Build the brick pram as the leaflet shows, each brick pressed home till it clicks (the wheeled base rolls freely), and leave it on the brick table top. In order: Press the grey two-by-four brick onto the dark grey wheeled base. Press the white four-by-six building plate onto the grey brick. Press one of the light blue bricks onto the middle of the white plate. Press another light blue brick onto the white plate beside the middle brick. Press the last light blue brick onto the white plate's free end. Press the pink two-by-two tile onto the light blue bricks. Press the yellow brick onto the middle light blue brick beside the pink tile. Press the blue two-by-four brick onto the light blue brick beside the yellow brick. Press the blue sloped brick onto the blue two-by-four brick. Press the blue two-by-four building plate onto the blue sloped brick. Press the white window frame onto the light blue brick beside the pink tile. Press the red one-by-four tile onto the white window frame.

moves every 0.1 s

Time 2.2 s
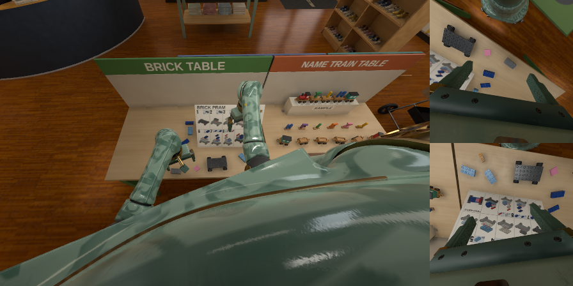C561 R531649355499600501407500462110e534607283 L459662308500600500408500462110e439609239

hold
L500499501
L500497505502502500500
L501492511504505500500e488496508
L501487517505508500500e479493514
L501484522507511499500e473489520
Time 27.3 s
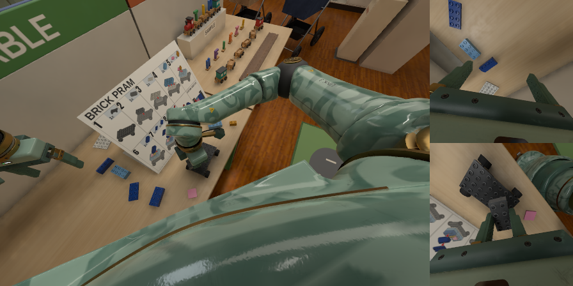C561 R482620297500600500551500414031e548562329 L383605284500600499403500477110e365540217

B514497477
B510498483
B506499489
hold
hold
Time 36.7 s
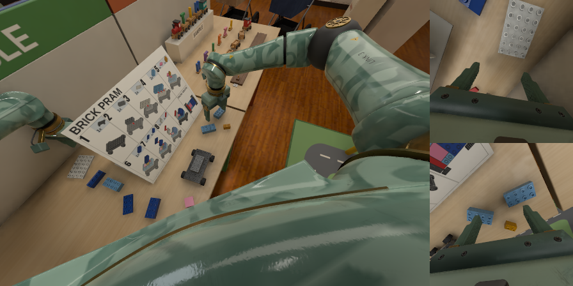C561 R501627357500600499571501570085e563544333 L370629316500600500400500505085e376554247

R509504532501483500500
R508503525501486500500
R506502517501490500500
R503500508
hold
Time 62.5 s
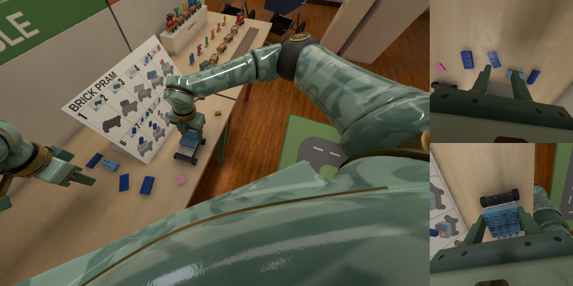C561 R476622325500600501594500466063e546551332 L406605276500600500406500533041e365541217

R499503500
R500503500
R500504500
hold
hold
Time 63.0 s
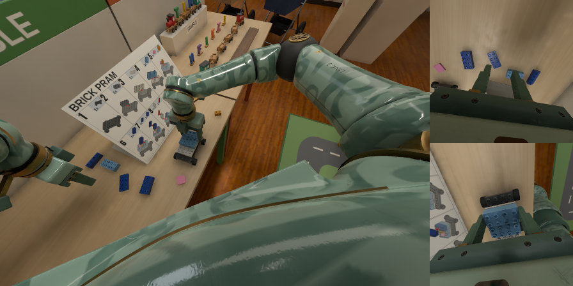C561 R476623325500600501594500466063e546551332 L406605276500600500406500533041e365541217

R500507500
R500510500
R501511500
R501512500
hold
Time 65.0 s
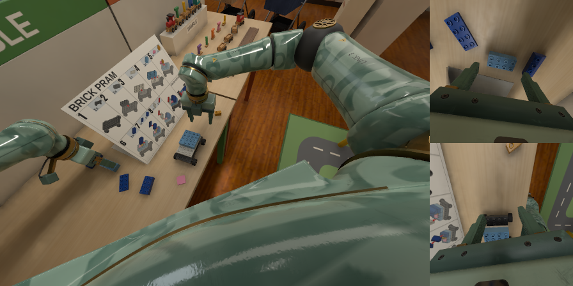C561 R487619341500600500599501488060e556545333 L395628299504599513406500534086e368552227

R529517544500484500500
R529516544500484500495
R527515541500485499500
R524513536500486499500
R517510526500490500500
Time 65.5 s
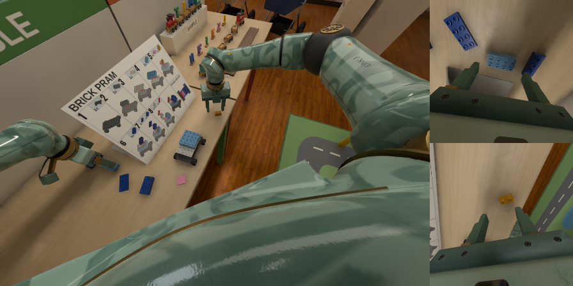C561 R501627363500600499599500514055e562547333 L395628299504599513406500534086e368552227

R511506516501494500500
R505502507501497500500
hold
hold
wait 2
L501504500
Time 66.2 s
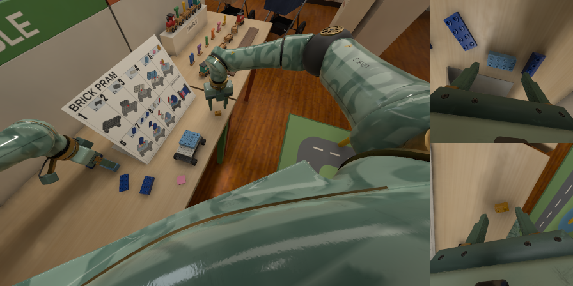C561 R503628366500600500598500518055e562548333 L395628299504599513406500534086e368552227

L502510500500501500500
L502517499
L501521499
L501519499
L500513499
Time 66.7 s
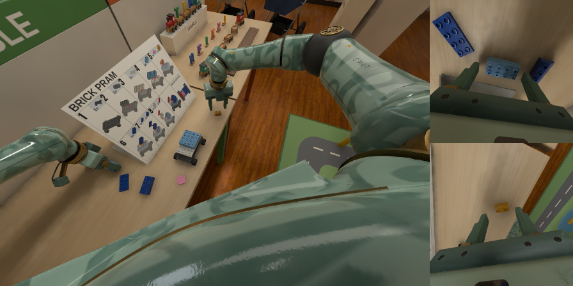C561 R503628366500600500598500518055e562548333 L395636299504599513406500535086e370556228

L500506500
hold
hold
L500500499500500499460
L500500499500500499460
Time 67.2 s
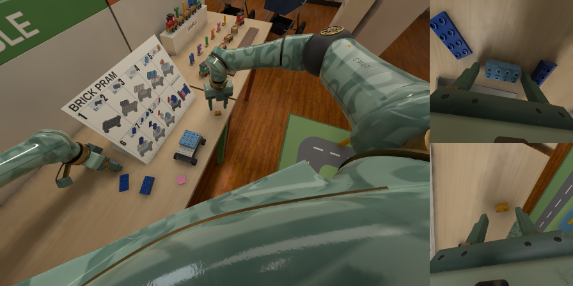C561 R503628366500600500598500518055e562548333 L395638299505599513406500535069e370557228

L500499499500500500460
L500499500500500501490
L500498500500500500490
L500493500500500500490
L500485500
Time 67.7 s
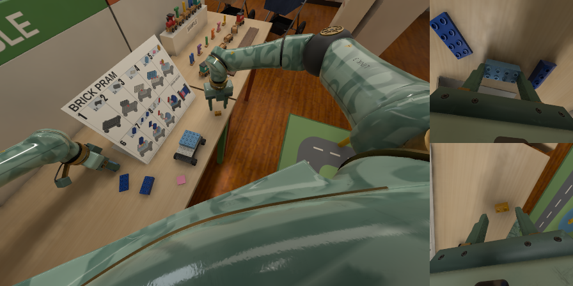C561 R503628366500600500598500518055e562548333 L395637299505599513406500535062e370557228

L501473499
L505465497
L519468489
L533477481
L544485475
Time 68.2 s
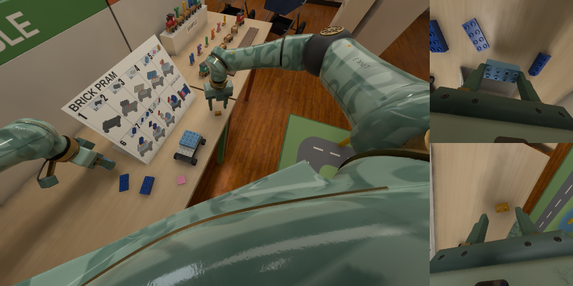C561 R503628366500600500598500518055e562548333 L402622295504599513406500535062e368551225

L548491472e500497503
L550493472e501499508
L551494473
L553493478
L555492486500500500500
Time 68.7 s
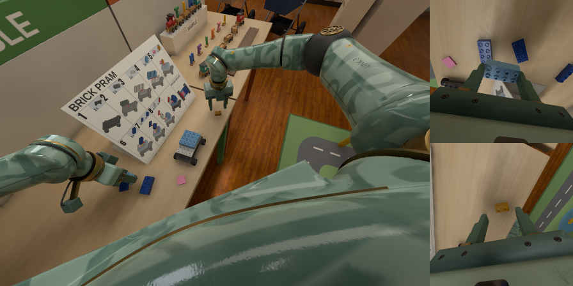C561 R503628366500600500598500518055e562548333 L429618282505599513406500534062e369551231

L554491500
L552492513
L548492526500499500500
R500500500 L543492536
L539492542
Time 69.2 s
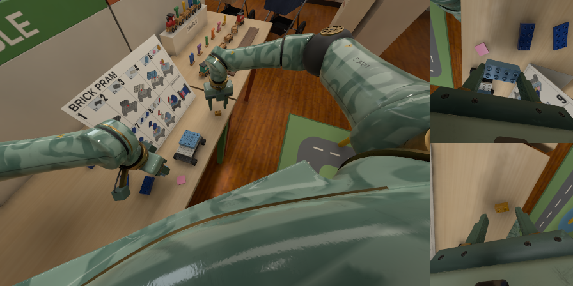C561 R503628366500600500598500518055e562548333 L455614290504599513406499533062e385552260

L536493543
L533496541
L528500536
L518507523
L508512510
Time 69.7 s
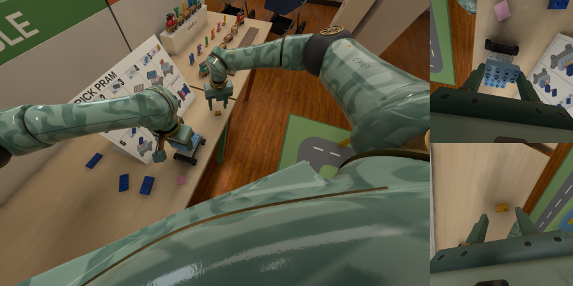C561 R503628366500600500598500518055e562548332 L471613309504599513406500533062e402552275

L501509503
hold
hold
hold
L499503498
L499506496500499499500
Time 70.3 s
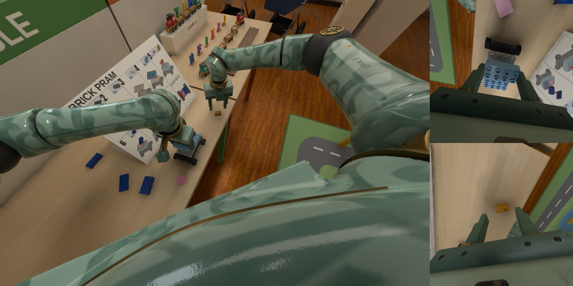C561 R503628366500600500598500518055e562548333 L471616310505599513406500534062e402554275

L500509497
L501511498499500499500
L501511500
L501509501500500500500
L501505501
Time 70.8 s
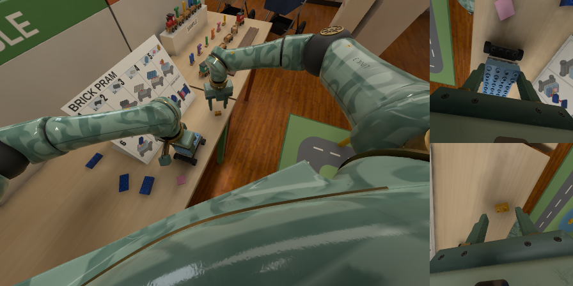C561 R503628366500600500598500518055e562548333 L471621309506599512406501533062e403558274

L501503500
L501502499
L501502499
L501502499
L500504499
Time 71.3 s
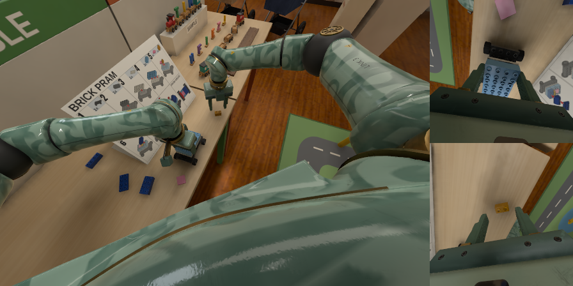C561 R503628366500600500598500518055e562548333 L472622309506599513406501533062e403558274

hold
hold
hold
L500507499
L500510499
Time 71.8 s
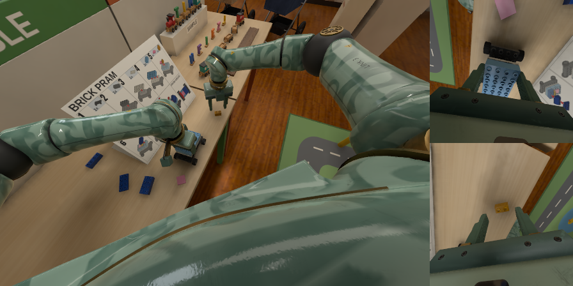C561 R503628366500600500598500518055e562548333 L472623310506599513406501533062e403559274

L500512499
L500512499
L500511499
hold
hold
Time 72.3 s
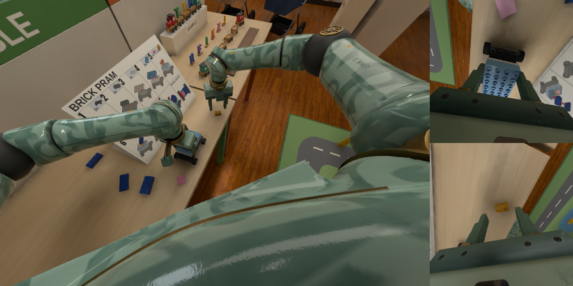C561 R503628366500600500598500518055e562548333 L472623310506599513406501533062e403559274

hold
hold
L500506499
L500501499499500500515
L500500500
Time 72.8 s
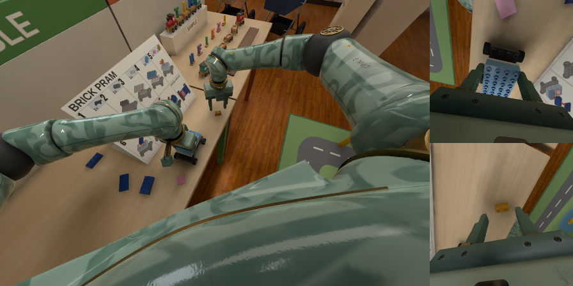C561 R503628366500600500598500518055e562548333 L472624310506599513406501533077e403559274

hold
hold
L500498499
L500493499
L500487499
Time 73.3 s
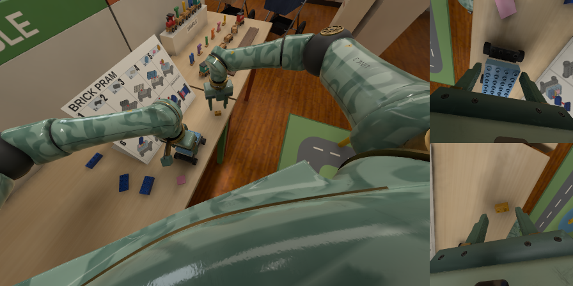C561 R503628366500600500598500518055e562548333 L472622310506599512406501533077e403558274

L500481496500499500500
L499478492499496500495
L497488486498491500500e495492499
L496502481496486500494
L496512477495483500500
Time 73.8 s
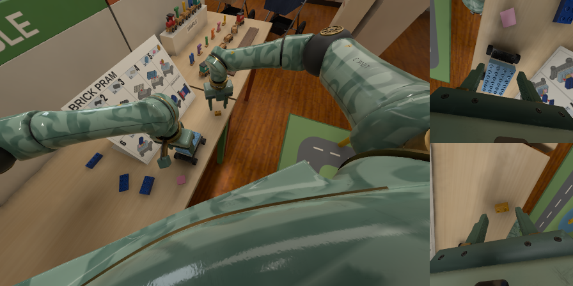C561 R503628366500600500598500518055e562548333 L471616304505599510402502521066e401554274

L496515475496482500495
L495516474496482501500
L495516474496482501495
L495516475496482501500
L495515475496483501500
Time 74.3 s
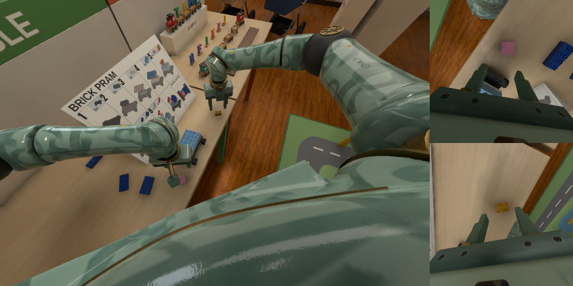C561 R503628366500600500598500518055e562548333 L468624291501600504401502488056e399556272

L496513480497486501500
L498509485498490501500
L499504492499495500500
L500501497499499500497
hold
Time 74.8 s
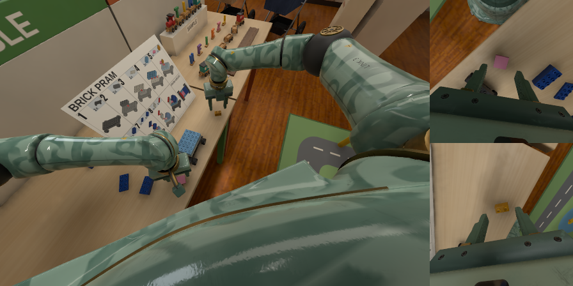C561 R503628366500600500598500518055e562548333 L467629285500600500404500472056e398558270

L500500500500500500500
hold
hold
hold
L501504499
L501510499
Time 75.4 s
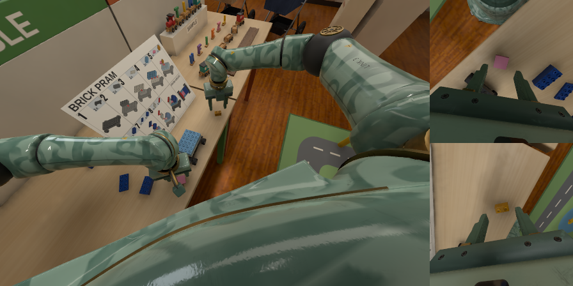C561 R503628366500600500598500518055e562548333 L467629285500600500404500472053e398559270

L502517498
L502522498e504519494
L501519499
L500513499
L500506499
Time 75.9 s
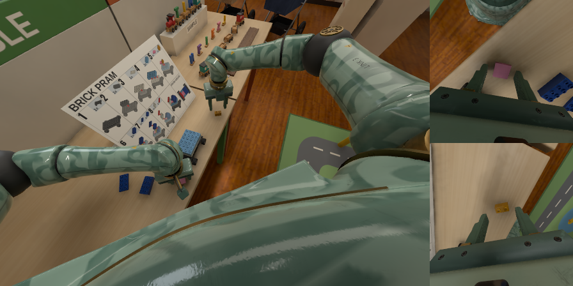C561 R503628366500600500598500518055e562548333 L468639284500600500404500472053e399566268

hold
L500500500
L500500500500500500460
L500500500500500500460
L500499500500500500460
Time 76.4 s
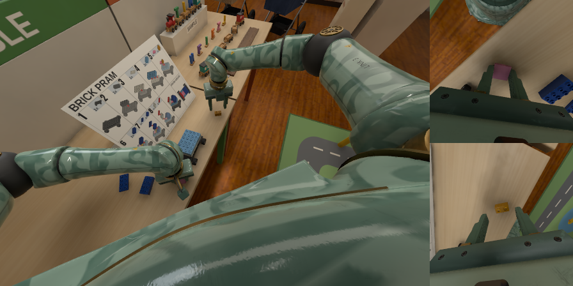C561 R503628366500600500598500518055e562548333 L468639284500600500404500472031e399567268

L500499500500500500490
L500498499500500500490
L500494499500500500490
L500487500
L501475501
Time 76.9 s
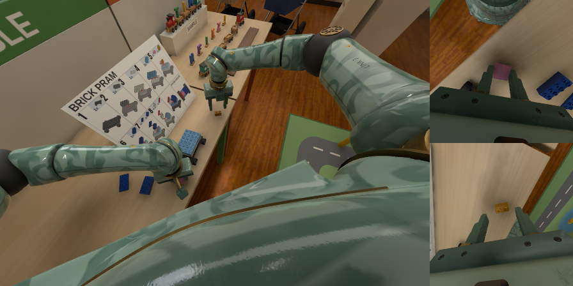C561 R503628366500600500598500518055e562548333 L468637284500600500404500472031e399565268

L501466502500501500500
L502467507500505500500
L503473514500509500500
L504480522500514501500
L505484527500517501500
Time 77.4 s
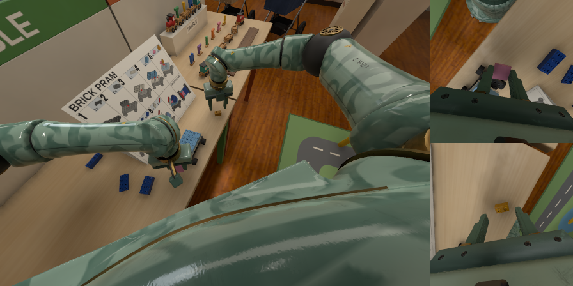C561 R503628366500600500598500518055e562548333 L469621292500600500401500488031e400554273

L506486529499518500500
L506486530500518500500
L506487530500518500500e511499507
L506487529500518500500
L505491526500518500500
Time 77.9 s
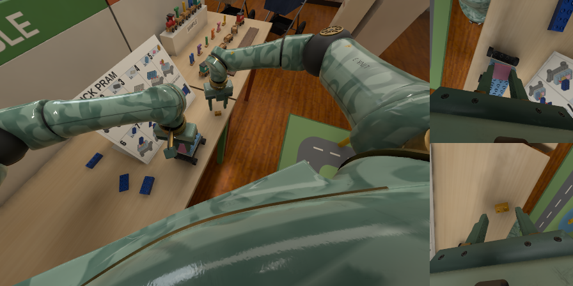C561 R503628366500600500598500518055e562548333 L472614307500600499402500521031e406551278

L505496523501516500500
L503504515501510500500
L502509507
L501507502
hold
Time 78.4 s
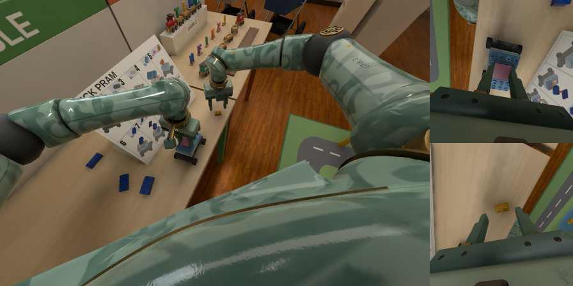C561 R503628366500600500598500518055e562548333 L473616313500600500406500533031e410554279

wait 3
L500501499
L500503499500500499500
L500505499
L499505499499500499500
L500504500
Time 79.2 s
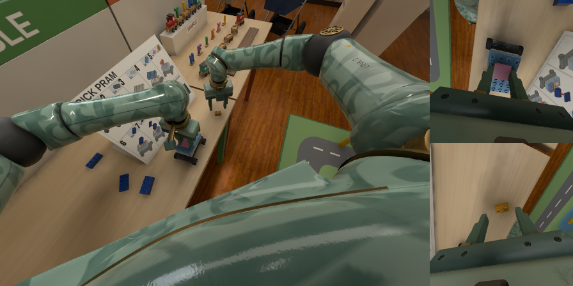C561 R503628366500600500598500518055e562548333 L473618313501600500406501533031e410555278

L500503500
L499503500
L498502500
L499503500
L500504500
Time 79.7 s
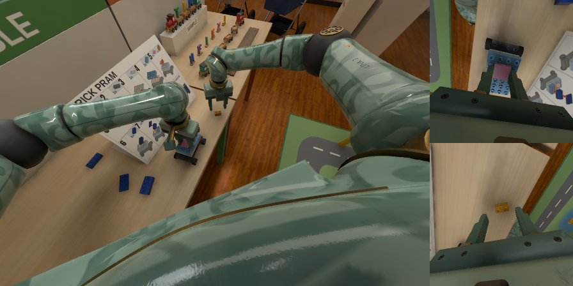C561 R503628366500600500598500518055e562548333 L473620313501600499406501533031e410556278

L500504499
hold
hold
hold
hold
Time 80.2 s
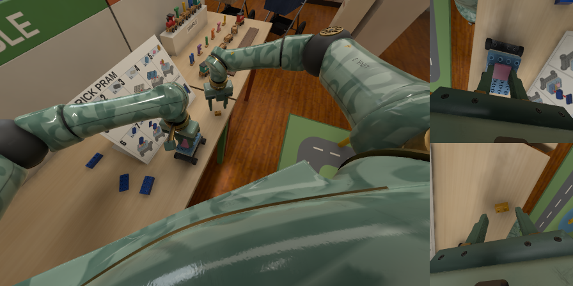C561 R503628366500600500598500518055e562548333 L473620313501600500406501533031e410556278

hold
L500502499
L500500500500500500510
L500500500500500500509
hold
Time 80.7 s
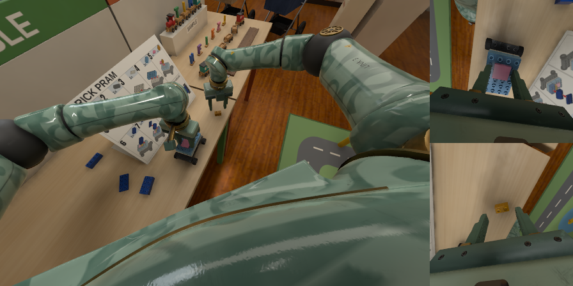C561 R503628366500600500598500518055e562548333 L473620313501600500406501533041e410556278

hold
L500499499
L500498499
L500496500500500501500
L500494500
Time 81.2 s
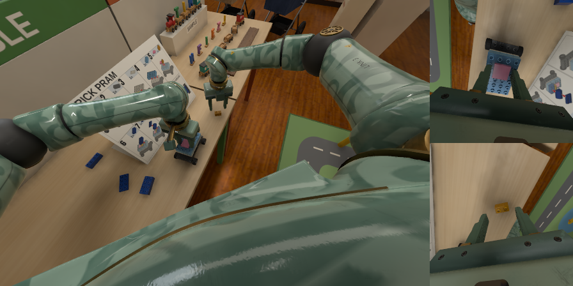C561 R503628366500600500598500518055e562548333 L473619313501600499406501533040e410555278

L501494500
hold
hold
L500500499501500501473
hold
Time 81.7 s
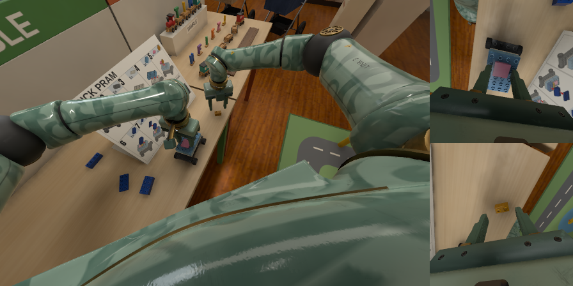C561 R503628366500600500598500518055e562548333 L473618313500600500406500533025e410554279

L500499499500500500500
hold
L500500500
L500503500
L500505499
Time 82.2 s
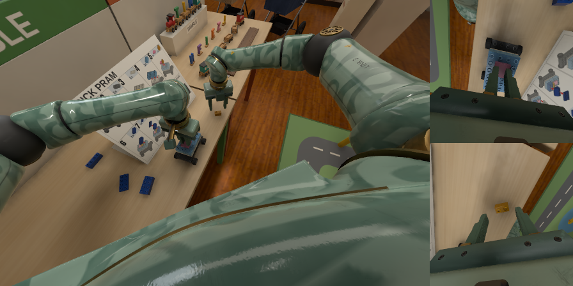C561 R503628366500600500598500518055e562548333 L473618313500600500406500533013e410555279

L500507499
L500509499
L500510500
L500511499
hold
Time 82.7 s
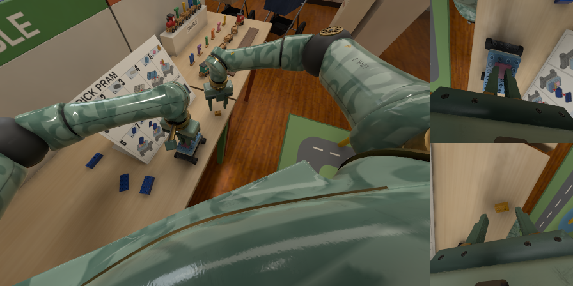C561 R503628366500600500598500518055e562548333 L473619314500600501406500533012e410556279

hold
hold
R500504500 L500504499
R501509500 L500497499
R501514500500501500500 L499490500
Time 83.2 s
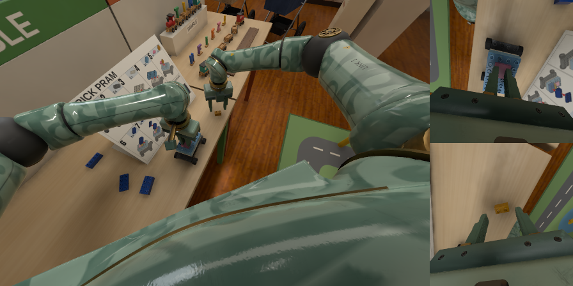C561 R503630366500600500598500518055e562549332 L473619313500600500406500533013e410555279

R501517500 L495485498500500500503
R501516499 L482483493500496500500
R500512499500500500460 L467484489500491500503e470490485
R499505500500500500460 L455488485500488500500
R499500499500500500462 L448493482500487500504
